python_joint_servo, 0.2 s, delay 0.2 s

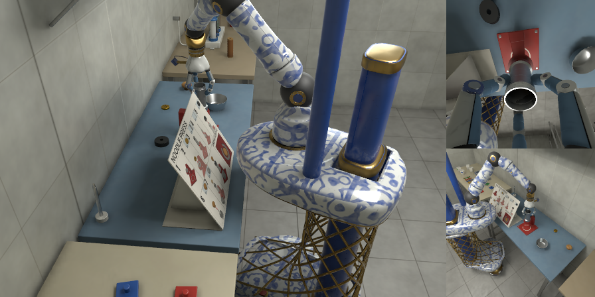R joints -20 37 -44 102 30 55 65, 504 -106 208, -3 -1 -100, -20 -98 1, 41, tips 0 -28 147, 24 14 146, -28 10 146. Torso joints 570. Base. Camera -318 1059 928, 43 -70 -58, -85 -52 -1
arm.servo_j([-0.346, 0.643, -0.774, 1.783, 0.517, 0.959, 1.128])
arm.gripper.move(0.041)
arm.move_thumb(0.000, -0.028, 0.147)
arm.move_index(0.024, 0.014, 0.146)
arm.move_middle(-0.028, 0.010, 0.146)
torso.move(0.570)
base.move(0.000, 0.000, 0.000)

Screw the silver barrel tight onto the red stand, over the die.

arm.servo_j([-0.453, 0.758, -0.975, 1.761, 0.708, 1.055, 1.910])
arm.gripper.move(0.026)
arm.move_thumb(0.001, -0.013, 0.142)
arm.move_index(0.010, 0.006, 0.140)
arm.move_middle(-0.007, 0.003, 0.138)
